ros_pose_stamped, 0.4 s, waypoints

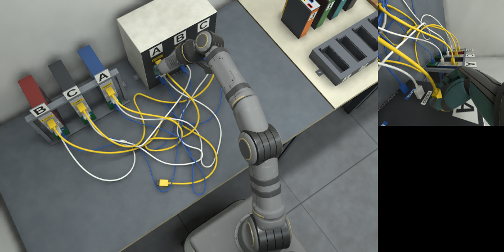R 647 -23 151, 58 -1 -81, 2 100 0, 18, tips 12 18 104, 13 60 105, 6 37 59. Base. Camera 90 237 1127, 32 -21 -92, -55 -84 0
pose: {position: {x: 0.6468, y: -0.0228, z: 0.1506}, orientation: {x: 0.009, y: 0.952, z: -0.003, w: 0.305}}
gripper: {position: 0.0176}
thumb: {thumb_x: 0.0124, thumb_y: 0.0181, thumb_z: 0.1042}
index: {index_x: 0.0127, index_y: 0.0600, index_z: 0.1052}
middle: {middle_x: 0.0055, middle_y: 0.0366, middle_z: 0.0594}
base: {forward: 0.0000, left: 0.0000, turn_left: 0.000}

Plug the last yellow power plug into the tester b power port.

pose: {position: {x: 0.6378, y: -0.0225, z: 0.1603}, orientation: {x: 0.011, y: 0.953, z: -0.002, w: 0.304}}
thumb: {thumb_x: 0.0126, thumb_y: 0.0191, thumb_z: 0.1038}
middle: {middle_x: 0.0055, middle_y: 0.0367, middle_z: 0.0613}
base: {forward: 0.0001, left: -0.0008, turn_left: 0.000}
